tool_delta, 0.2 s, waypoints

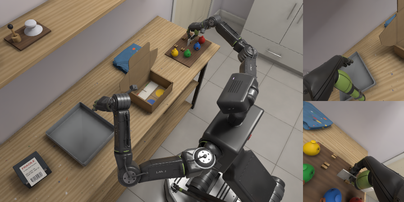R 304 1155 1346, -9 99 5, -81 -10 58, 0, tips 15 39 123, 24 53 125, 8 53 125, -10 43 55, -22 42 51. L -170 1008 638, 0 100 0, 80 0 -61, 96, tips 15 12 123, 21 -106 124, 4 -106 125, -13 -107 122, -28 -104 102. Base. Camera 2015, 2 82 57, 100 -3 0

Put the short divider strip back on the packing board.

R500500500499501501518t500490500i501513500m500511500r500498503l500498502 L500500500500500500500 B500500501
